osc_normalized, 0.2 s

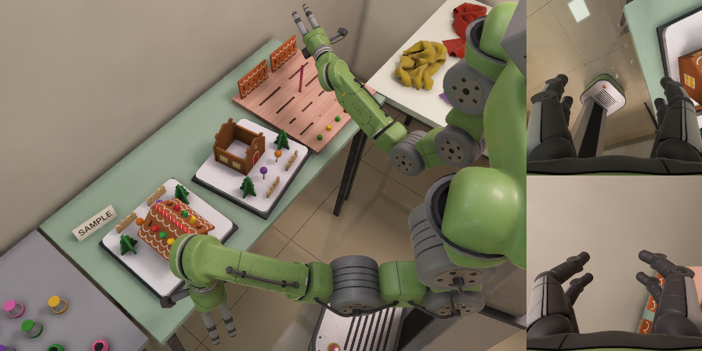R 560 -554 227, 61 -79 1, -38 -30 -87, 69, tips 18 -42 147, 18 43 147, -18 42 146, -18 -42 147. L 460 337 136, 0 0 -100, 74 -67 0, 126, tips 18 74 147, 18 -74 147, -18 -74 147, -18 74 147. Base. Camera 236 586 1100, 21 -52 -83, -92 -38 0

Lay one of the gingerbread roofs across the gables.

[0.035, -0.078, -0.028, -0.228, 0.163, 0.091, -0.10, 0.000, 0.000, 0.000, 0.000, 0.000, 0.000, 0.000, 0.000, 0.000, 0.000, 0.000, 0.000, 0.000, 0.000, 0.000, 0.000, 0.000, 0.000, -1.00, 0.000, 0.000, 0.000, 0.000, 0.000, 0.000, 0.000, 0.000, 0.000, 0.000, 0.000, 0.000, 0.000, 0.000, 0.000]
